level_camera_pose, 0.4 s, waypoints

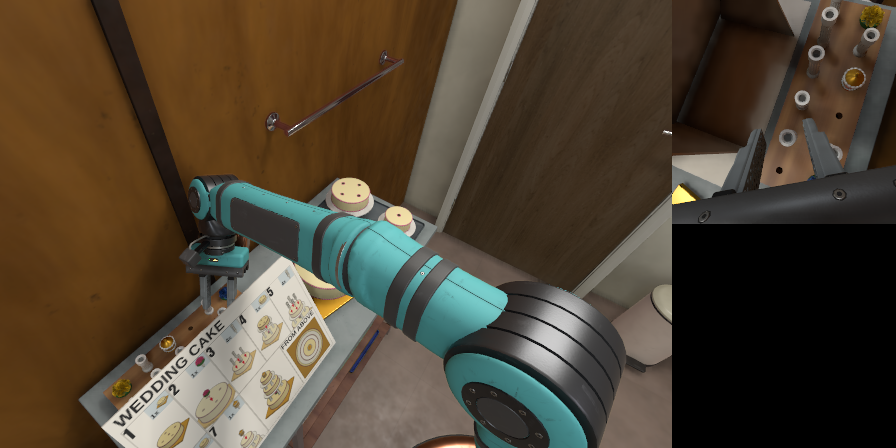R -206 639 370, -3 87 -50, -100 0 7, 39. Camera 763, 4 72 69, 100 -6 0
R448660343497587450400500507039

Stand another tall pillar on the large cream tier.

R448670342497587450400500507039
